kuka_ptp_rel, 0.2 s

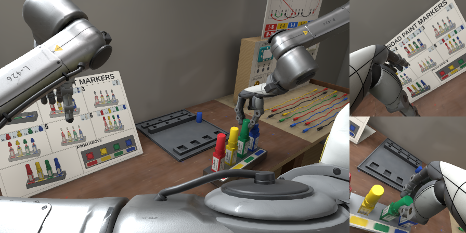R joints 115 85 -115 137 -121 58 -89, 474 -264 158, 2 2 -100, 100 -8 2, 15, tips 16 34 134, 26 64 135, 6 65 134, -11 47 60. L joints 64 61 -39 123 61 -98 65, 635 227 274, 0 0 -100, -100 0 0, 104, tips 9 10 133, 25 -112 135, 7 -113 135, -11 -113 131. Torso joints 692. Base. Camera 41 371 530, 70 -56 -44, -61 -79 3

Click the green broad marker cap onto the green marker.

R: PTP_REL {A1 -0.87, A2 -0.43, A3 0.04, A4 0.10, A5 -1.10, A6 -0.05, A7 0.90}
R: GRIP(0.4)
R: SET_thumb({thumb_x -0.5, thumb_y -4.1, thumb_z 2.0})
R: SET_index({index_x 1.0, index_y 2.7, index_z 1.6})
R: SET_middle({middle_x 0.1, middle_y 2.5, middle_z 1.9})
